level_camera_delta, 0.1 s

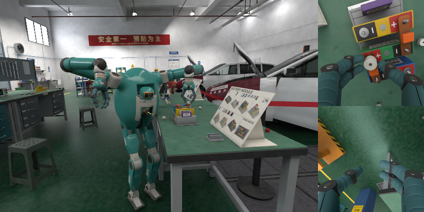R -327 172 941, 3 95 -32, 43 28 86, 31, tips 0 -25 146, 12 24 147, -12 24 147. L 223 227 1324, -1 100 0, -97 -1 23, 27, tips 0 22 145, 12 -21 147, -12 -22 147. Base. Camera 378, 0 19 98, 100 3 0

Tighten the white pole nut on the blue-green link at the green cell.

R500500500500500500499t500500500i500500500m500501500 L500500499501442500501t500501500i500500500m500500500 B500500500
